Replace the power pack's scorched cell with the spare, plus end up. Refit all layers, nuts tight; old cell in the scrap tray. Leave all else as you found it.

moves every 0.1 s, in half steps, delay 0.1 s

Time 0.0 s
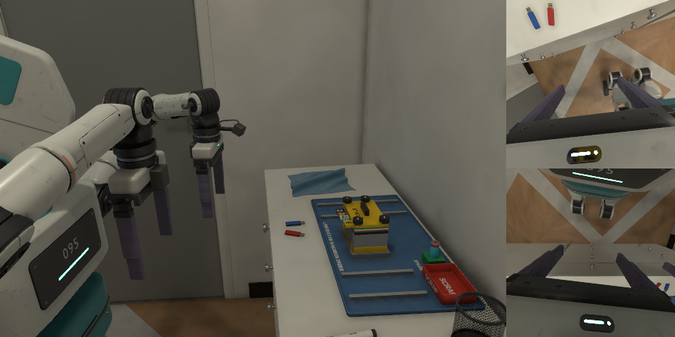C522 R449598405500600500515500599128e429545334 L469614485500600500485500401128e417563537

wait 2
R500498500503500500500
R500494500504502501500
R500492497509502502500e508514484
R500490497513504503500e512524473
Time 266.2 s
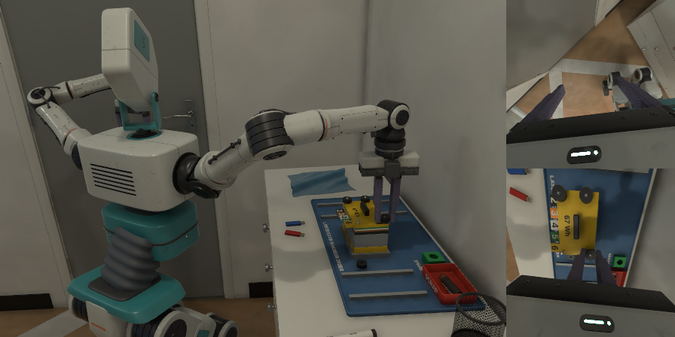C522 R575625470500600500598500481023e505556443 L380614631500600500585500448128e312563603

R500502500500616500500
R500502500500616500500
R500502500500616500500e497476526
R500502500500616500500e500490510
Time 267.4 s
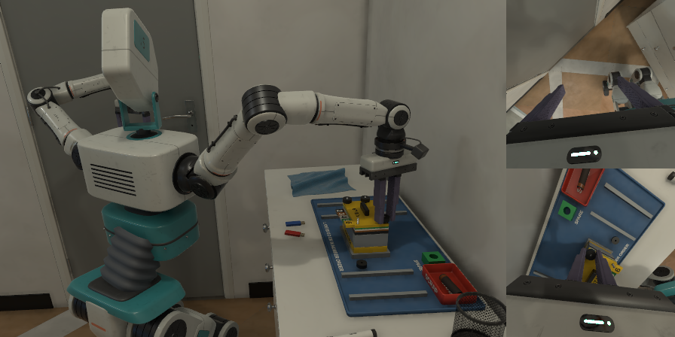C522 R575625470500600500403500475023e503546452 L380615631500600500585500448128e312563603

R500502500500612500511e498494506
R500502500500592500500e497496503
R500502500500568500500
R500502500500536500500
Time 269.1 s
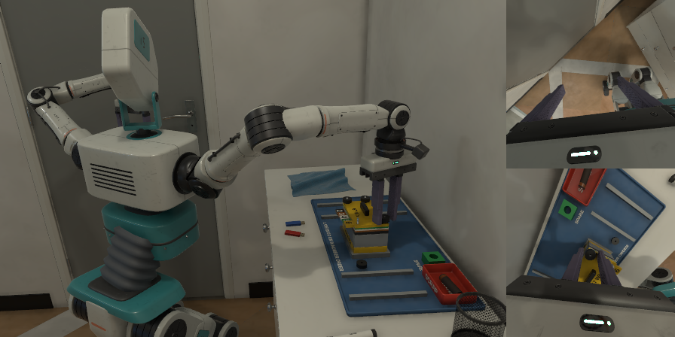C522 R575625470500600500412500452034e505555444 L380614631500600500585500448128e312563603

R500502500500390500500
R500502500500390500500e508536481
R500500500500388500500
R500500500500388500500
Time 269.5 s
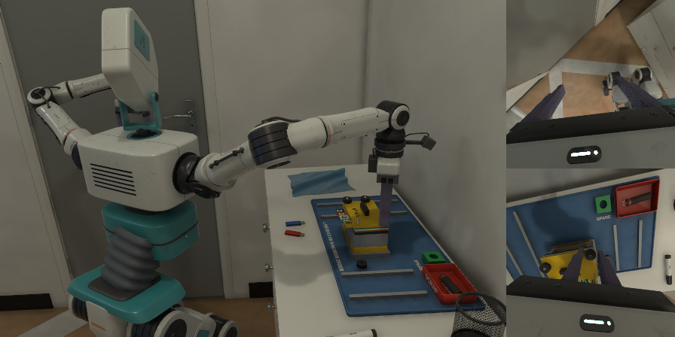C522 R575625470500600500479500402034e507562440 L380614631500600500585500448128e312563603

R500500500500388500500
R500500500500388500500
R500500500500388500500
R500500500500388500500
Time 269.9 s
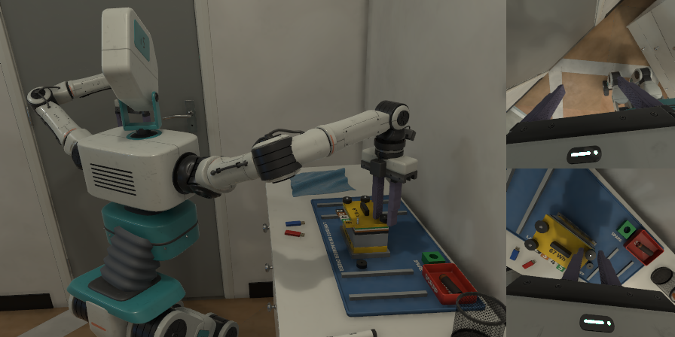C522 R575625470500600500560500420034e508568437 L380614631500600500585500448128e312563603

R500500500499388502500
R500500500499388502500
R500500500500388500500e503506500
R500500500500390500500
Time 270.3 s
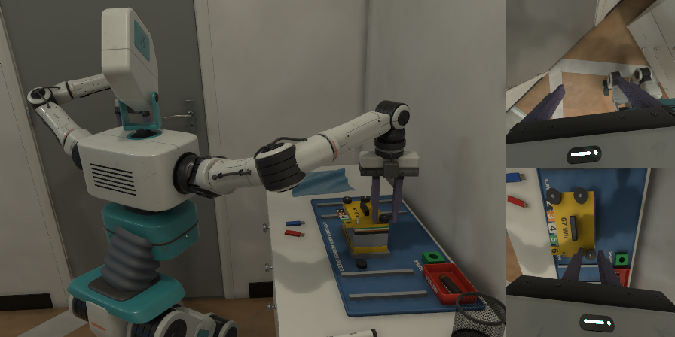C522 R575625470500600500600500494034e510572437 L380614631500600500585500448128e312563603

R498500499500390500500
R500502500500388500500e497494500
R500502500500388500500
R500498500499392502500
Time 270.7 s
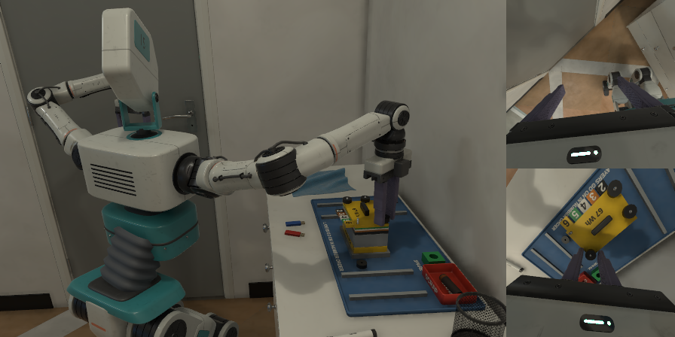C522 R575625470500600500570500572034e510573436 L380614631500600500585500448128e312563603

R500500500500414500500
R500500500500440500484
R500500500500468500500
hold
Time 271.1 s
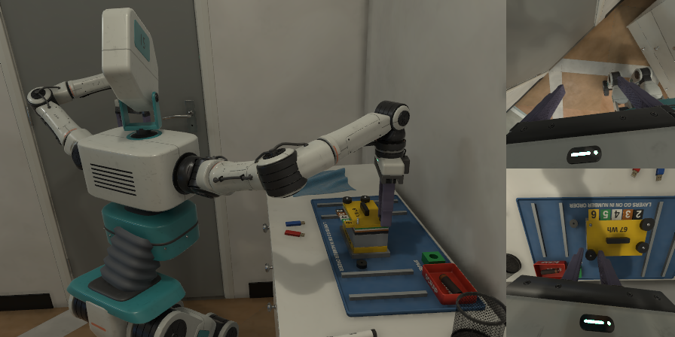C522 R575625470500600500511500599034e510575436 L380614631500600500585500448128e312563603

hold
hold
hold
R500500500500508500493
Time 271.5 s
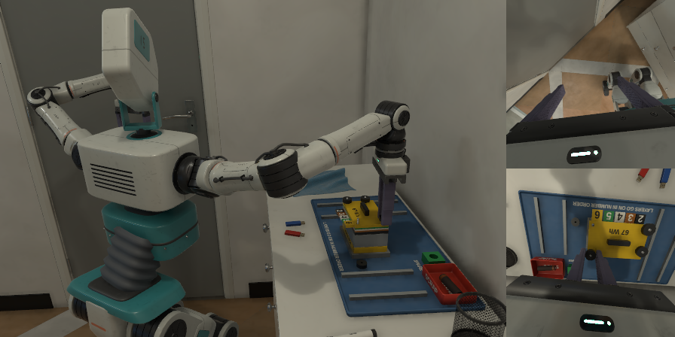C522 R575625470500600500507500600024e511575436 L380614631500600500585500448128e312563603

R500500500500550500500
R500500500500594500500
R500500500500612500500
R500500500500616500500
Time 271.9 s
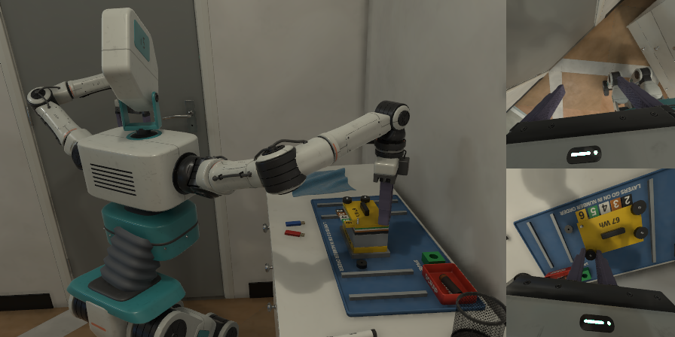C522 R575625470500600500553500585024e510573436 L380614631500600500585500448128e312563603

R500500500500618500500
R500500500500618500500
R500500500500616500500
R500500500500616500500
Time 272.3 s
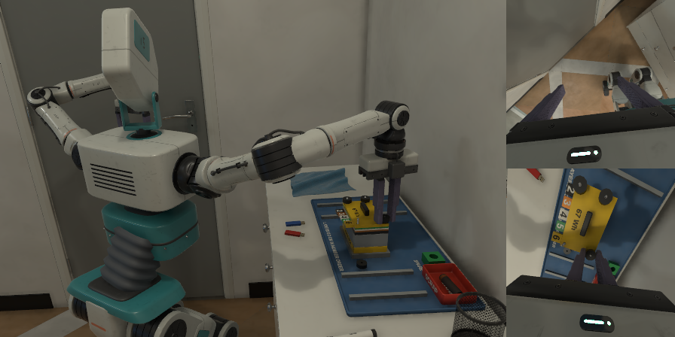C522 R575625470500600500599500512024e508568438 L380614631500600500585500448128e312563603

R500500500500616500500
R500500500500616500500
R500500500500618500500
R500500500500618500500
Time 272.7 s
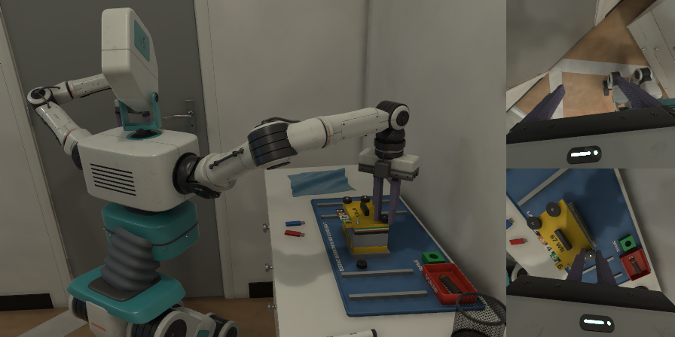C522 R575625470500600500571500430024e506561440 L380614631500600500585500448128e312563603

R500500500500616500500
R500500500500616500500
R500500500500616500500
R500500500500616500500
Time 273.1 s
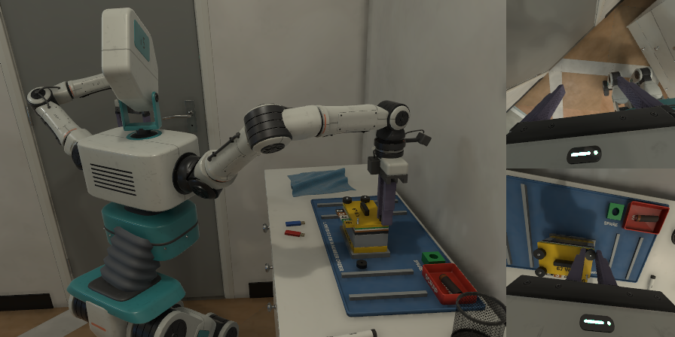C522 R575625470500600500489500401024e505554445 L380614631500600500585500448128e312563603

R500500500500616500500
R500500500500616500500
R500500500500618500500e497484516
R500500500500618500500e499498502
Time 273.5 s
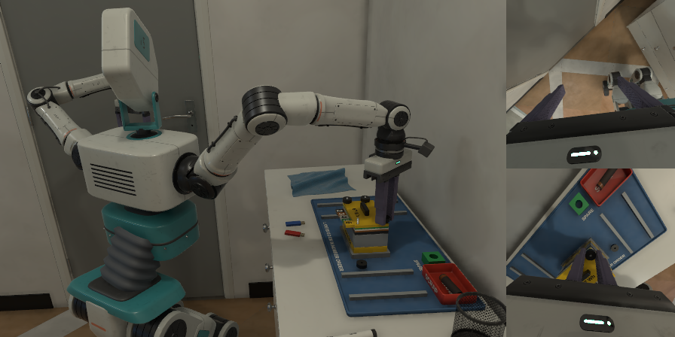C522 R575625470500600500416500446024e503546452 L380614631500600500585500448128e312563603

R500500500500616500500e500500500
R500500500500616500500e500500500
R500500500500616500500e499498502
R500500500500612500510
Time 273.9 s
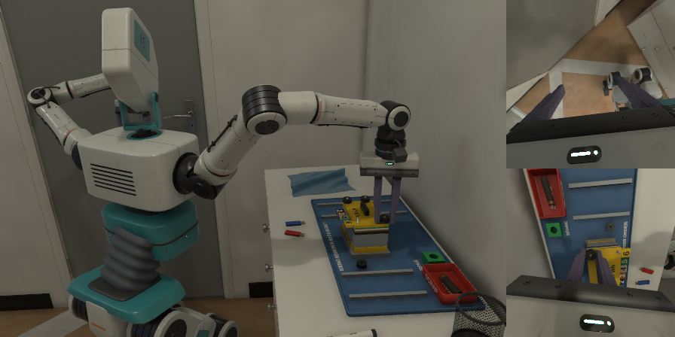C522 R575625470500600500405500533024e503546452 L380614631500600500585500448128e312563603

R500500500500594500500
R500500500500568500500
R500500500500536500500
hold
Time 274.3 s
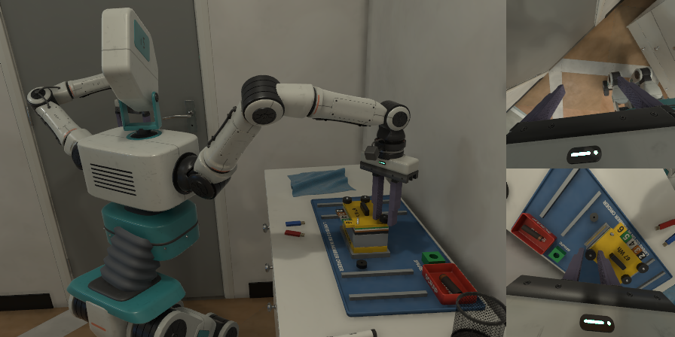C522 R575625470500600500443500582034e503542457 L380614631500600500585500448128e312563603

hold
hold
hold
R500500500500450500500e502518476
R500500500500400500500e504538451
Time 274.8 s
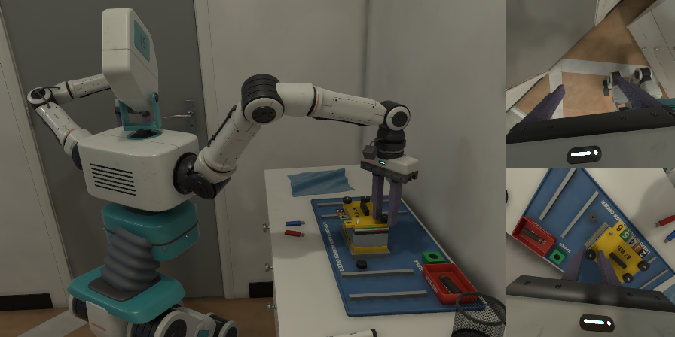C522 R575625470500600500440500580034e503542458 L380614631500600500585500448128e312563603

R498500499500386500500e506552443
R500500500500384500500
R500500500500384500500
R500500500498384499500
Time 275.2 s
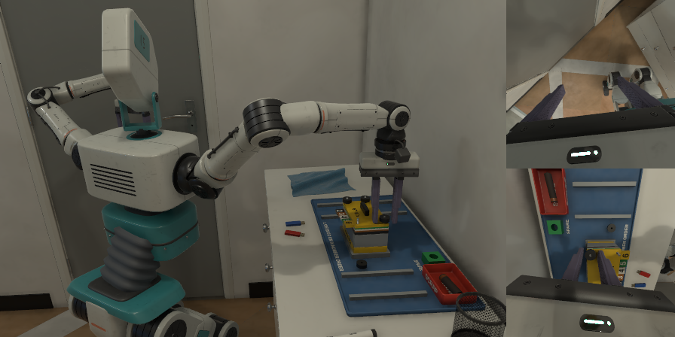C522 R575625470500600500400500504034e504551447 L380614631500600500585500448128e312563603

R500500500498384499500
R500500500500384500500e511538478
R500500500500384500500
R500502500500384500500e507522488
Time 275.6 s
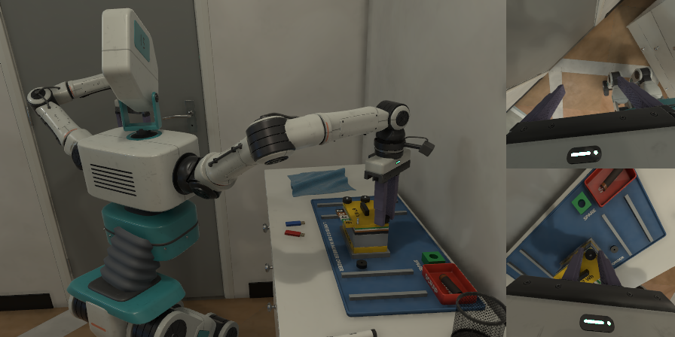C522 R575625470500600500434500425034e506559442 L380614631500600500585500448128e312563603

R500500500500384500500
R500500500500386500500
R500500500500386500500
R500500500500384500500
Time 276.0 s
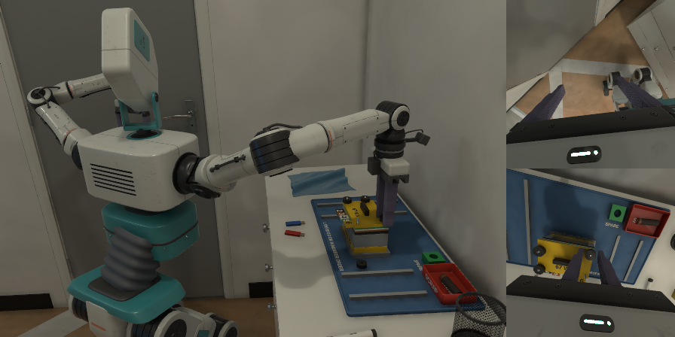C522 R575625470500600500517500401034e507564439 L380614631500600500585500448128e312563603

R500500500500384500500
R500500500500384500500
R500500500500384500500
R500500500500384500500
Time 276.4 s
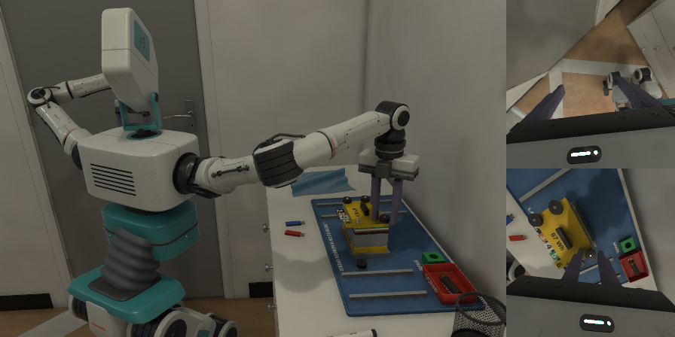C522 R575625470500600500588500452034e509570437 L380614631500600500585500448128e312563603

R500500500500384500500
R500500500500384500500
R500500500498384499500e499494502
R500502500500384500500
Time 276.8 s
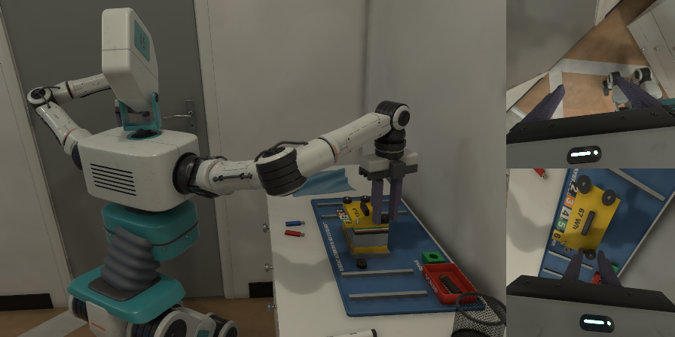C522 R575625470500600500592500538034e510574436 L380614631500600500585500448128e312563603

R500500500499384502500
R500500500500388500500e500494503
R500500500500410500500
R498500499500440500484
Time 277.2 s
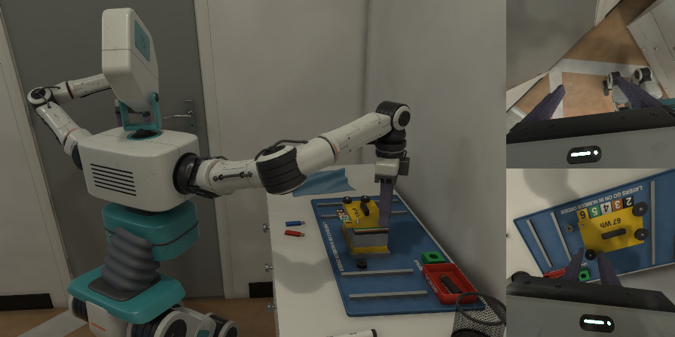C522 R575625470500600500532500595034e510573436 L380614631500600500585500448128e312563603

R500500500500470500500
R500500500500490500500
hold
hold
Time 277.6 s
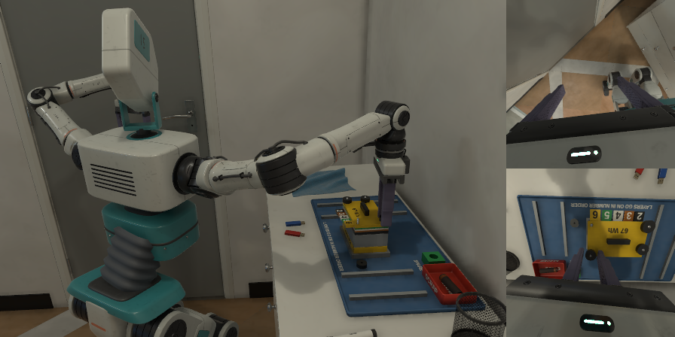C522 R575625470500600500512500599025e510573436 L380614631500600500585500448128e312563603

hold
R500500500500508500500
R500500500500550500493
R500500500500596500500
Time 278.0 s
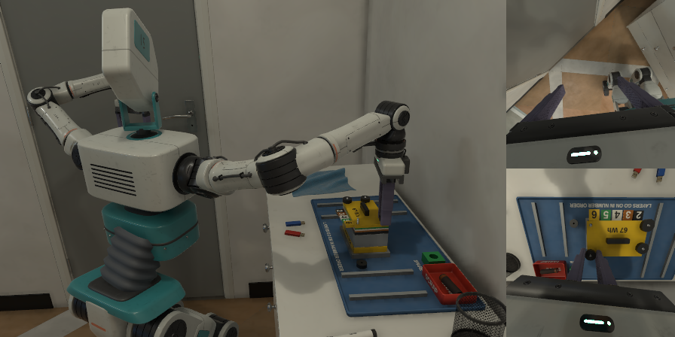C522 R575625470500600500520500598024e510573436 L380614631500600500585500448128e312563603

R500500500500614500500
R500500500500616500500
R500500500500616500500
R500500500500616500500
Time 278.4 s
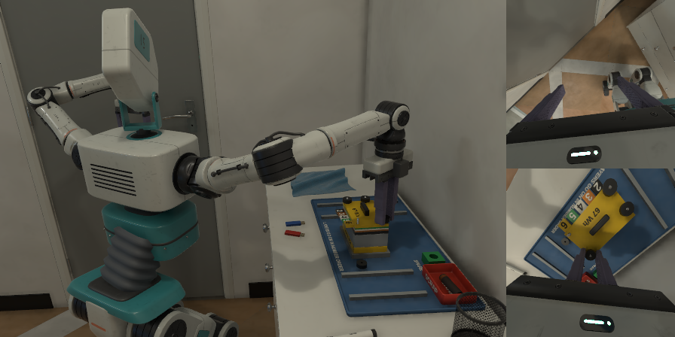C522 R575625470500600500587500549024e508569437 L380614631500600500585500448128e312563603

R500500500500616500500
R500500500500616500500
R500500500500618500500
R500500500500618500500
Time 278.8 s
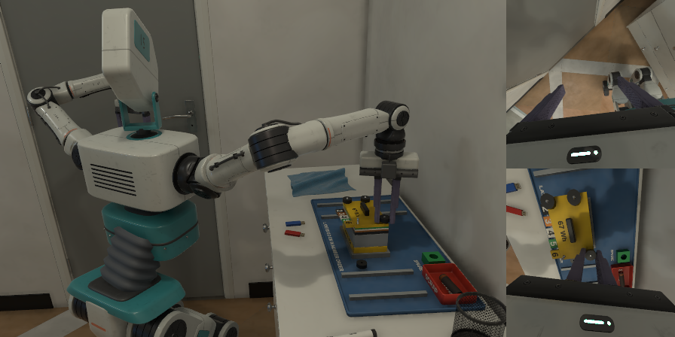C522 R575625470500600500593500463024e507563440 L380614631500600500585500448128e312563603

R498500499500616500500
R498500499500616500500
R500500500500616500500
R500500500500616500500
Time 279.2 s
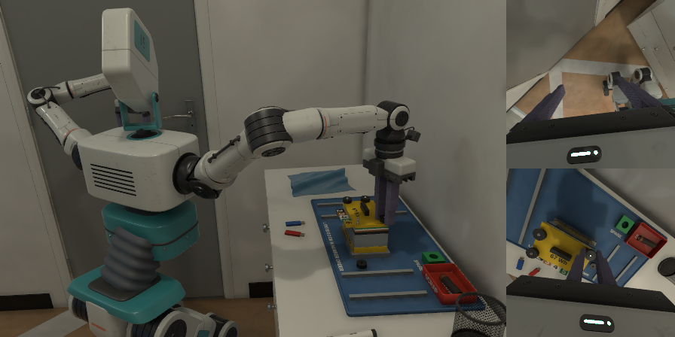C522 R575625470501600500528500404024e505555444 L380614631500600500585500448128e312563603

R500500500502616501500
R500500500502616501500
R500500500500618500500e496472527
R500500500500618500500e498488512
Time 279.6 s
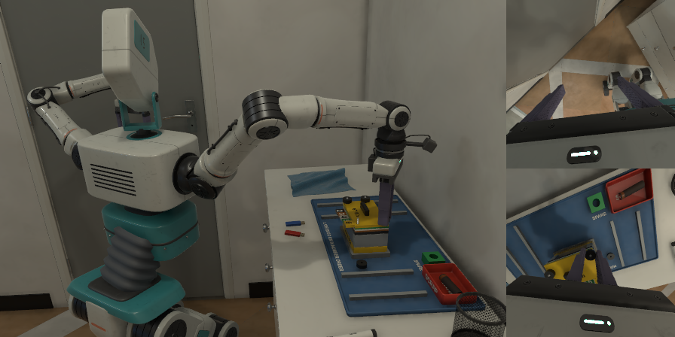C522 R575625470500600500443500418024e504548450 L380614631500600500585500448128e312563603

R500500500500616500500e500498503
R500500500500616500500e500498503
R500500500500616500500e500498503
R500500500499616502500e503502500
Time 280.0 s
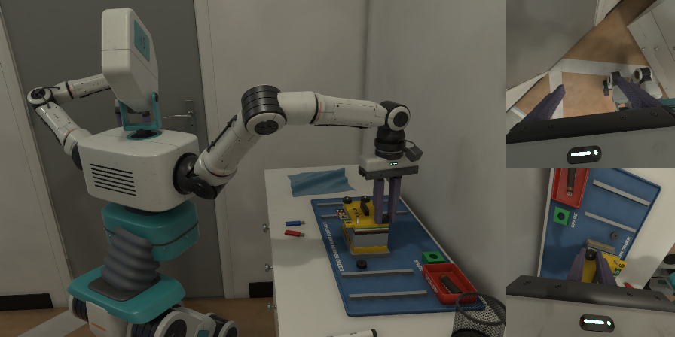C522 R575625470500600500400500494024e503546452 L380614631500600500585500448128e312563603

R500500500499616502500
R500500500500614500510e498478527
R500500500500594500500
R500500500500566500500
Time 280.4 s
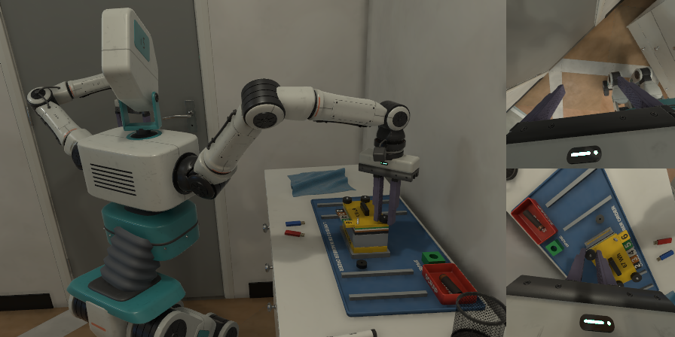C522 R575625470500600500430500572024e503544455 L380614631500600500585500448128e312563603

R500500500500536500500
hold
hold
hold
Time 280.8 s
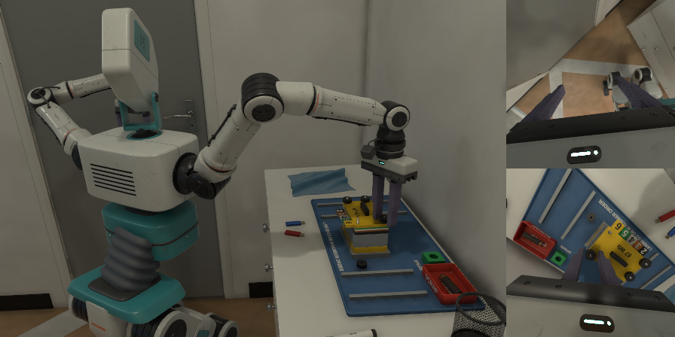C522 R575625470500600500449500586034e503541459 L380614631500600500585500448128e312563603

hold
R500500500500450500500
R500502500500400500500e502538450
R500502500500384500500e505552440
R500500500500384500500
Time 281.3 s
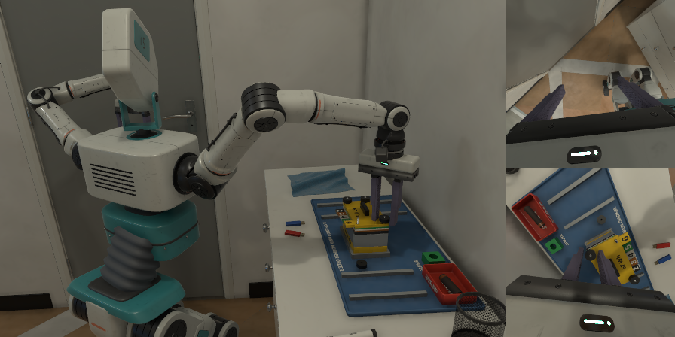C522 R575625470500600500414500552034e503545453 L380615631500600500585500448128e312563603

R500500500500384500500
R500500500500384500500
R500500500500384500500
R500500500500384500500
